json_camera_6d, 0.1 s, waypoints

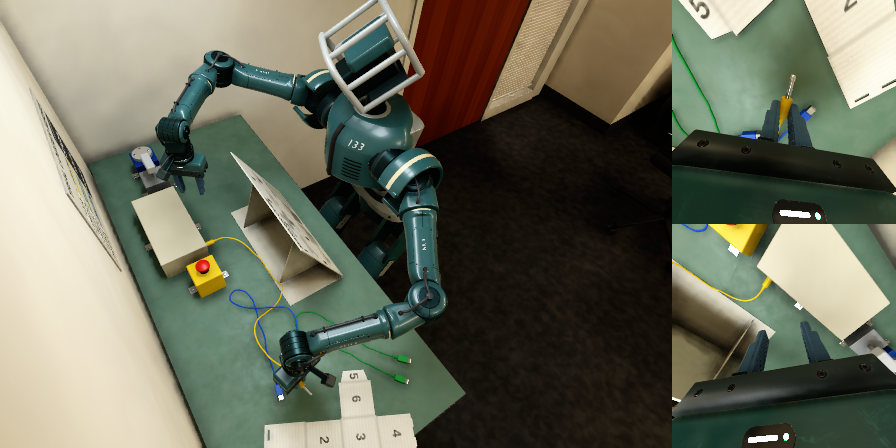R -416 -101 1146, -6 63 78, -100 -9 0, 45. L -95 395 999, -4 63 77, -67 55 -49, 13. Base. Camera 1089, 6 -62 -79
{"right": {"position": [-0.416, -0.101, 1.146], "rotation": [-0.068, 0.774, -0.629, -0.996, -0.091, -0.005], "gripper": 0.045}, "left": {"position": [-0.095, 0.395, 0.999], "rotation": [0.739, 0.542, -0.400, -0.672, 0.554, -0.492], "gripper": 0.013}, "base": [0.000, 0.000, 0.000]}

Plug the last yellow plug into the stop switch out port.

{"right": {"position": [-0.422, -0.133, 1.126], "rotation": [0.123, 0.780, -0.613, -0.991, 0.060, -0.123], "gripper": 0.047}, "left": {"position": [-0.080, 0.401, 1.016], "rotation": [0.856, 0.436, -0.279, -0.514, 0.652, -0.557], "gripper": 0.000}, "base": [0.000, 0.000, 0.000]}
